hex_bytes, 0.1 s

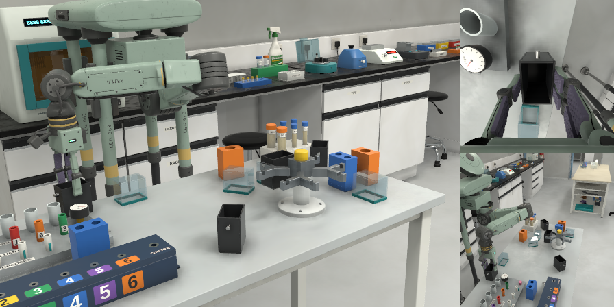R -404 426 1183, 0 100 0, -65 0 76, 47. Base. Camera 1302, -1 29 96, 100 4 0

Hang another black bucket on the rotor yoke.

7E77DF7687FB7FC7E5B47800800800
